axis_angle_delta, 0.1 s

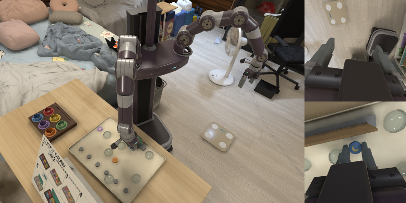R 411 -346 45, -5 16 -99, 94 34 1, 30. L 399 503 192, 0 0 -100, 0 -100 0, 94. Base. Camera 933 -576 1023, -58 37 -73, 48 87 7

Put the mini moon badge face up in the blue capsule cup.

right position: -2.8 -2.6 2.2; rotation: 0.00 0.01 -1.00 7.3; gripper: 2.1
left position: 0.0 0.0 0.0; rotation: 0.17 -0.99 0.03 0.1
base: 0.0 0.0 0.0
